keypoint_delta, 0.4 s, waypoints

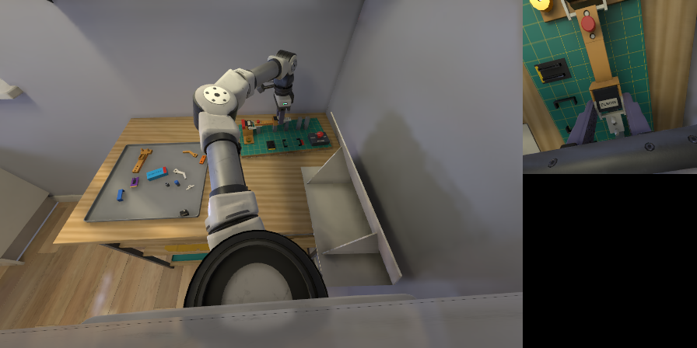R 82 481 653, 1 100 1, -14 -1 99, 36. Base. Head -3 54. Camera 573, 0 81 59, 100 0 0

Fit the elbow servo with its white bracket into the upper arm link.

R500496500495499534505500463 B500500500
